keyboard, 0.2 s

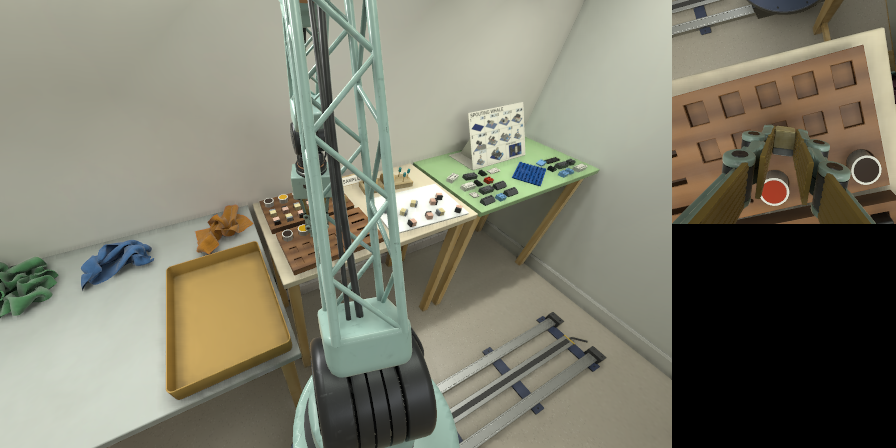R -65 644 689, 2 100 1, -100 2 -6, 24. Base. Camera 738, 0 67 74, 100 0 0

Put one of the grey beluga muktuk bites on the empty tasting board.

> a44 f2 s20 q12 x1
